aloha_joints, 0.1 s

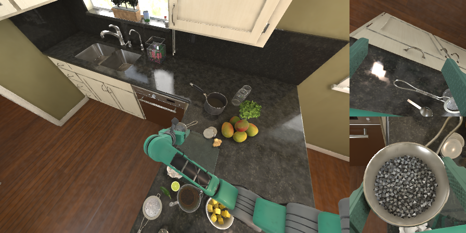R joints -23 -9 28 92 83 134 5, 459 -230 1128, 26 -66 -70, -78 -57 25, 88. L joints 35 -48 65 94 124 143 -52, 274 424 1103, 2 0 -100, 63 -78 1, 104. Torso joints 593. Base. Head -37 58. Camera 255 -41 1721, 42 -32 -85, -60 -80 0
[0.610, -0.831, 1.136, 1.636, 2.172, 2.499, -0.906, 1.00, -0.397, -0.153, 0.494, 1.602, 1.445, 2.332, 0.091, 0.84, 0.593, 0.000, 0.000, 0.000, -0.648, 1.019]

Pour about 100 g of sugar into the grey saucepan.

[0.609, -0.830, 1.136, 1.636, 2.172, 2.497, -0.904, 1.00, -0.252, -0.218, 0.461, 1.699, 1.606, 2.130, 0.110, 0.58, 0.593, 0.000, 0.000, 0.000, -0.647, 1.019]
